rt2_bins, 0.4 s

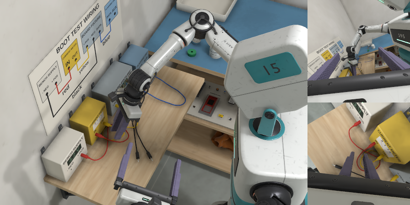R 560 -161 85, 34 19 -92, 49 -87 0, 30. L 378 145 402, -5 -100 -7, -95 7 -32, 128. Camera 279 835 1427, 9 -65 -75, -99 -12 -1

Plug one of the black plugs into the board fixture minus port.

0 113 129 129 128 128 186 196 128 128 128 128 128 128 0
